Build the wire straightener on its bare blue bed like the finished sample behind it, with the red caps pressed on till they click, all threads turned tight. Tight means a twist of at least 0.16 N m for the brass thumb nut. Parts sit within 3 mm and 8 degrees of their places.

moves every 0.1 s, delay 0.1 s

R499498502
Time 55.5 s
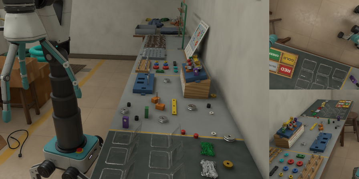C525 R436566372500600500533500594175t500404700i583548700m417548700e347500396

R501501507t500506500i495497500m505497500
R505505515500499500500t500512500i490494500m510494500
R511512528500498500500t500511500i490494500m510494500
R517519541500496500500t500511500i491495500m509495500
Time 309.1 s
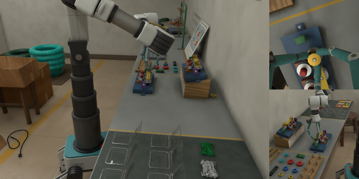C525 R521617570500600501556501417027t500480699i520501698m488516698e523554479

R511475487498491500500t500498499i500502499m497501500
R520475478496482501500t500495501i504506501m494500501
R528477468495471502500i503507502m493498501
R533479463493462503500t500497501i502507502m494498501e514462474
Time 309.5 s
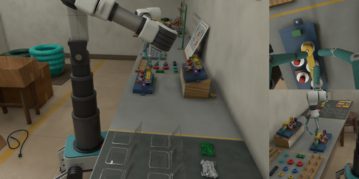C525 R527609563499600497570498428034t500476699i522508699m482515699e526547474

R536482460493457505500t500498500i501505500e516451474
R536485461492454506500i500503500m498499500e514452479
R534487462492453507500
R532488465493452508500
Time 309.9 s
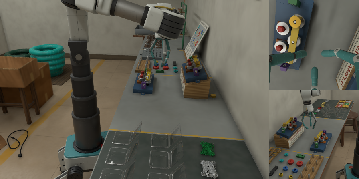C525 R539604549497599488596500473038t500474699i522513699m478513699e531532466

R530489466493452509500
R529489468493452511500e505470492
R529490468493453512500e505466493
R529489469494453513500e504470495
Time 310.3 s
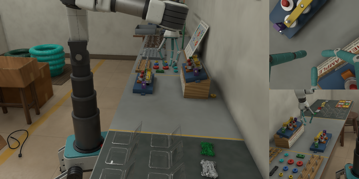C525 R549600537494597478596512527038t500474699i522513699m478513699e532523463

R528489469494454514500e502477495
R528490469494454515500e502473497
R528490469494454516500e502474499
R529490469495454517500e502479501
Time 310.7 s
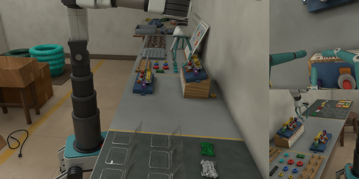C525 R558597525492595469565529570038t500474699i522513699m478513699e533514462

R529489468495454518500e502477503
R530489467495455519500e501477503
R531488466495456520500
R532488464496456522500e501483505
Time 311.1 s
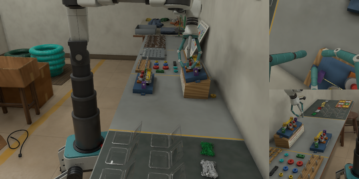C525 R568594513490591460514541590038t500474699i522513699m478513699e533507463

R534489461496457523500e501484506
R537489459497459522500e500486503
R536492459497463521500
R533496462497470518500
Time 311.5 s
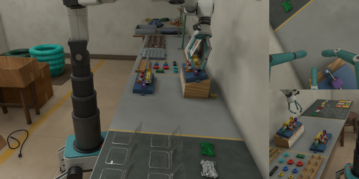C525 R580590498488587452461540583038t500474699i522513699m478513699e533502464

R528504468498478513500
R520510478498486508500
R512515488
R506514495
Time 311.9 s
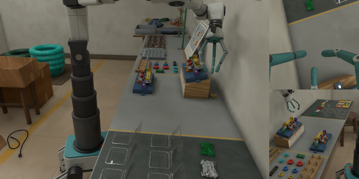C525 R588593489486584448441535572038t500474699i522513699m478513699e534505465

hold
hold
hold
hold
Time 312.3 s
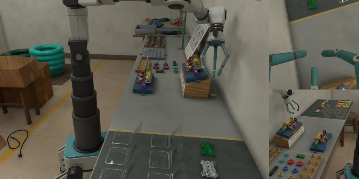C525 R589596488487584447440536572038t500474699i522513699m478513699e534507466

hold
hold
R498498501
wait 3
Rt500512500i489494500m487507500
Rt500513500i487493500m476513502
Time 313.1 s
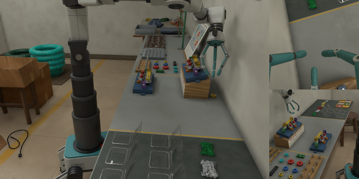C525 R589595488487584447440536572038t500475699i522512699m477514699e534507465

Rt500511500m476513502
Rm476514500
Rm476514497
Rm476514496
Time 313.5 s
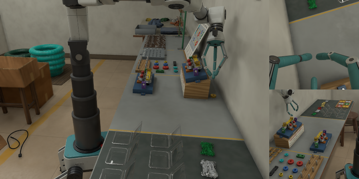C525 R589595488487584447440536572044t500489699i509506699m445532701e534507465

Rm478513495
Rm484509496
Rm488507497
Rm491505498
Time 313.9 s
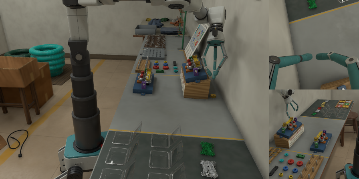C525 R589595488487584447440536572065t500489699i509506699m418547695e534507465

Rm492505498
Rm493504498
Rm493504498
Rm493504498
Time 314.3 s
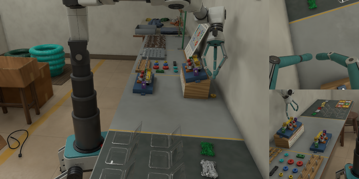C525 R589595488487584447440536572073t500489699i509506699m407554693e534507465

Rm493504498
Rm493504497
Rm493504497
hold
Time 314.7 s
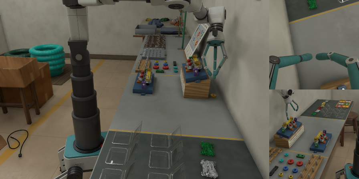C525 R589595488487584447440536572081t500489699i509506699m397559689e534507465

Rm498501499
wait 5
R500508502
R501518502
R502530502
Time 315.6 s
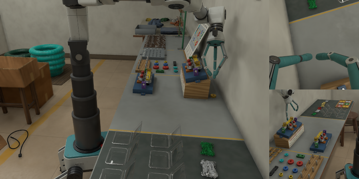C525 R589597488487584448440536572083t500489699i509506699m394561688e534508466

R503535501500499500500e500520511
R502533500
R502528500
R501517501
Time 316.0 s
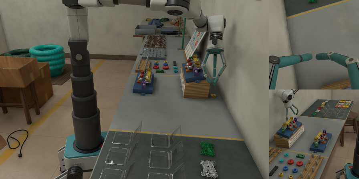C525 R590608489487584447440535571083t500489699i509506699m394561688e534515470

hold
hold
hold
hold
R499506500
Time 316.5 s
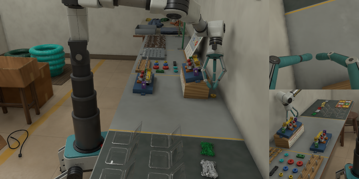C525 R591612489487584447440535571083t500489699i509506699m394561688e534516471

R500513500
R500518500
R500516500
R500513500
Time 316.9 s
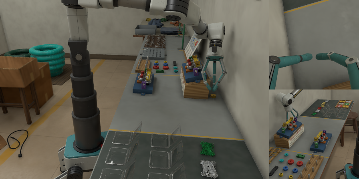C525 R591616488487584447440535571083t500489699i509506699m394561688e534520472

R500511500
hold
hold
hold
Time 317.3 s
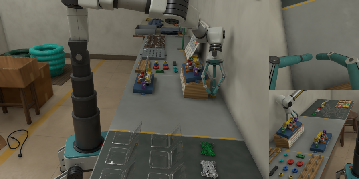C525 R591619488488584448440535571083t500489699i509506699m395561688e534521473

Rm498501499
hold
Rm497502498
R498500497m496502497
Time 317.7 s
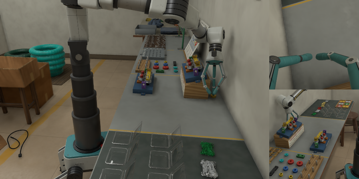C525 R591620488488585448440535572083t500489699i509506699m395561688e534521473

R497500490
R496500482m495502496
R496500475m498500498e499496484
R494500472m502497502
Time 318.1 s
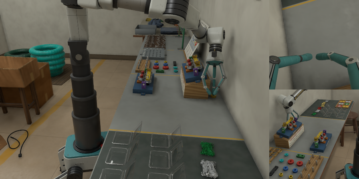C525 R591620485488585448439535571087t500489699i509506699m389564684e533521468

R492499471m508496506
R488499472m510495508
R486499474m507497505
R484498479m500501500
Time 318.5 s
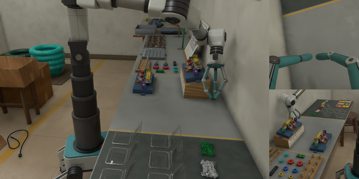C525 R588620475488584448440535571081t500489699i509506699m397559690e532518459

R485498483m497502497
R489498489m496502497
hold
hold
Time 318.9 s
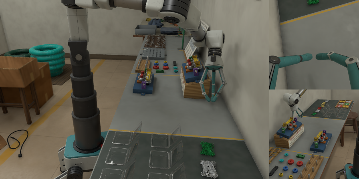C525 R584620469488584448440536571083t500489699i509506699m395561688e530517453

hold
hold
R498498500
R499497500
R499496500
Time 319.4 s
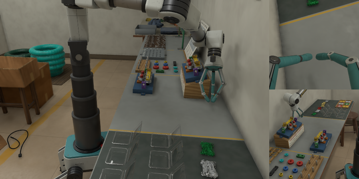C525 R584620469487584447440536571083t500489699i509506699m394561688e530517453

R499494501
R498492501
R497484501
R496475501
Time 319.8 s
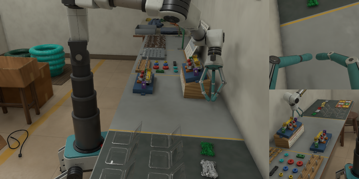C525 R583618469487584447440535571083t500489699i509506699m394561688e530516452

R496462503
R496453505e499475493
R497451509e499474496
R499454514e501477503
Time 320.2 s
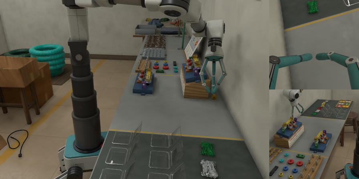C525 R583604470488584448440536571083t500489699i509506699m394561688e529508449

R502463519e503485510
R505470525e505489518
R508480530
R510487534
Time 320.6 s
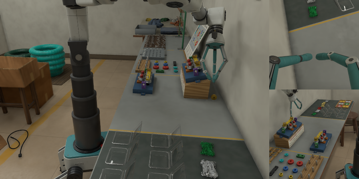C525 R584593478488584448440535571083t500489699i509506699m394561688e531504454

R511497535
R512505534
R511514529
R510523524
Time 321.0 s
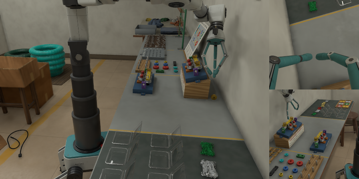C525 R589594489487584447440535571083t500489699i509506699m394561688e534506466

R508533516
R507539511e501525525
R505537505
R503530502
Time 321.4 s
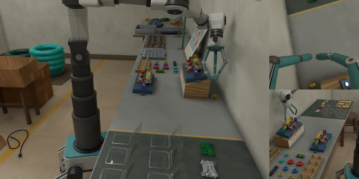C525 R592607493487584447440535571083t500489699i509506699m394561688e535514475

R502518501
hold
hold
hold
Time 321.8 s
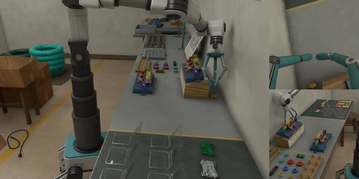C525 R593612493487584447440535571083t500489699i509506699m394561688e535517476

hold
R496498491
R494499480
R492499468
R491500463
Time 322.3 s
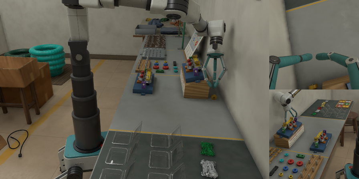C525 R592612489487584447440536571083t500489699i509506699m394561688e534516470

R491503465
R492507472e495499476
R495512483
R498515494
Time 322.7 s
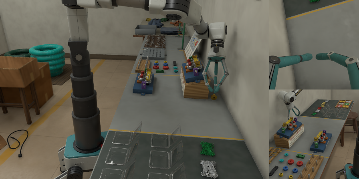C525 R589613478488584448440536571083t500489699i509506699m394561688e533516461

R499513503
R500508509
R500503511
R500500510
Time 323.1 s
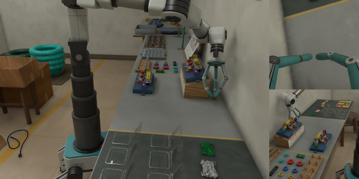C525 R589618478487584447440535571083t500489699i509506699m394561688e533518464

R499499509
R499498509
R500497508
R500496507
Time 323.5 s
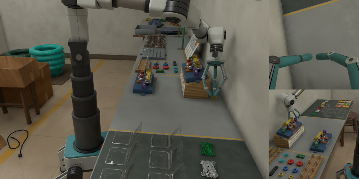C525 R590618481487584447440535571083t500489699i509506699m394561688e533519466

hold
hold
R499491502
R499484505
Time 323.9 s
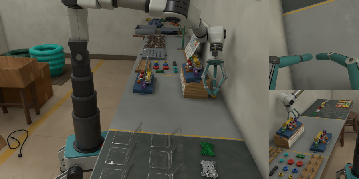C525 R590617482487584447440535571083t500489699i509506699m394561688e533519467

R501481515
R502485524
R503491530
R502495528e502501528
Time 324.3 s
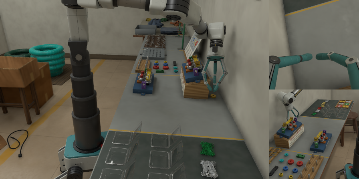C525 R591612487488584448440535571083t500489699i509506699m394561688e534517471

R501497519
hold
hold
hold
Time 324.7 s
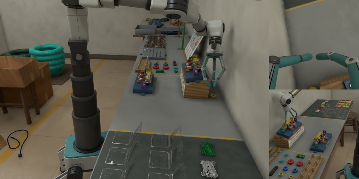C525 R592612493487584447440536571083t500489699i509506699m394561688e535517476

hold
hold
R497506501
R497514501
R497520501
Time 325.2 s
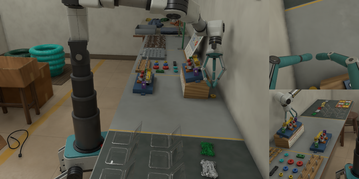C525 R592613493487584448440535571083t500489699i509506699m394561688e535518476

R499520500
R499517501
R499514500
R499509501
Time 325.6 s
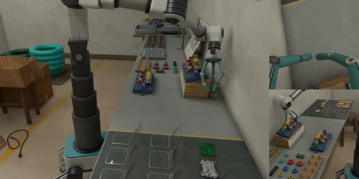C525 R591620493487584447440535571083t500489699i509506699m394561688e534523478

hold
hold
hold
hold
R498498494
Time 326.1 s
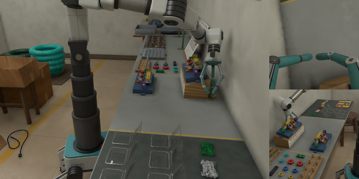C525 R592622493487584447440535571083t500489699i509506699m394561688e534523479

R497498487
R497498481
R496499479
R497499480
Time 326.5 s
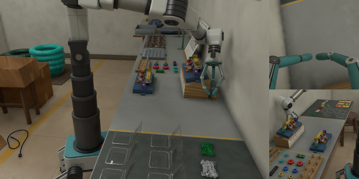C525 R591622488487584447440536571083t500489699i509506699m394561687e534523473

R496499483
R497498488
hold
hold
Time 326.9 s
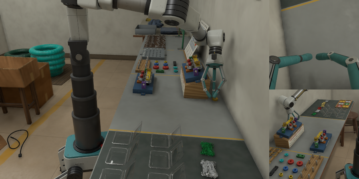C525 R590622483487584448440535571084t500489699i509506699m394561687e533522469

hold
hold
R502498502
R504498502
R503499497e500500503
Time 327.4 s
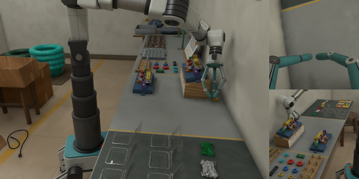C525 R591622483487584447440535571083t500489699i509506699m394561687e533522470

R499499490e500498495
R496499483e499496487
R495498481
R495499482
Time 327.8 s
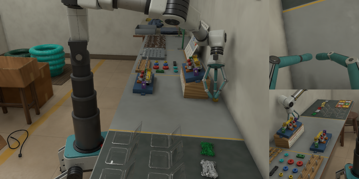C525 R591622480487584447440536571084t500489699i509506699m394561687e533521466

R495499485
R496499490
R497498495
hold
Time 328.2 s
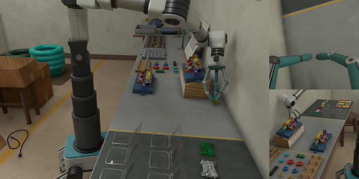C525 R590622475487584448440535571084t500489699i509506699m394561687e532520462

hold
hold
R498499499
R498499496
R497499490
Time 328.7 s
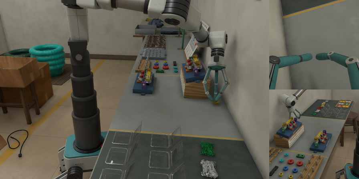C525 R590622475487584447440535571084t500489699i509506699m394561687e532520462

R496498484
R496498480
R496498481m501499501
R497499487
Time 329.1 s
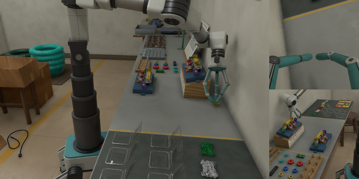C525 R589622469487584448440536571084t500489699i509506699m394561687e531519457

Rm501500500
R498498499
hold
hold
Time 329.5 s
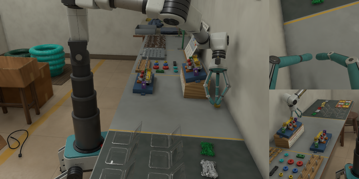C525 R588622467487584447440535571083t500489699i509506699m395561687e531519455

Rm499500500
R499495502
R498489503
R498482504
R497478503
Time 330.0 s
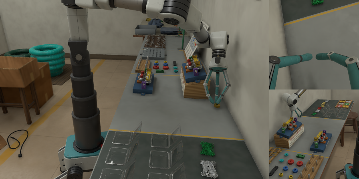C525 R588619467487584447440536571084t500489699i509506699m394561687e531518455

R497480502
R497487501e499492497
Re500494501
hold
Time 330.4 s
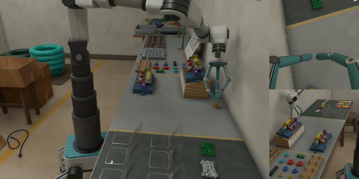C525 R588614468488584448440536571084t500489699i509506699m394561687e530515453

hold
hold
R500500502502501499500t500480500i518510500m525485512
R501502504505502498500m530483512
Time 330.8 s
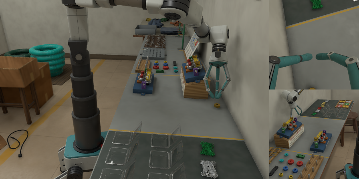C525 R588614468488584448440535572086t500483700i514508699m401557692e531514453

R503504506509503495500t500486500m526485508
R503505508513504494500m514492502
R504506508516505492500m511494500
R504506509518506492500m511494500
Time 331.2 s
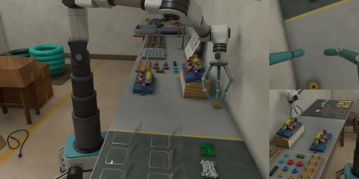C525 R589617471491591459445529578082t500469700i527516699m430540700e528514448

R505506508517506492500m510494500
R505505508515505493500m511494500
R504504507512504495500m511494500
R503503506508502497500m511494500
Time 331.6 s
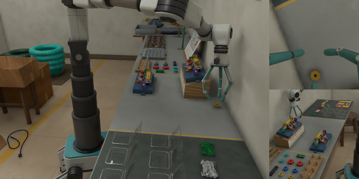C525 R592620474497597477452519586071t500469700i527516699m445532699e525515439

R501502504504501498500m511494500
R499500503m511494500
Rm510494500
Rm510494500
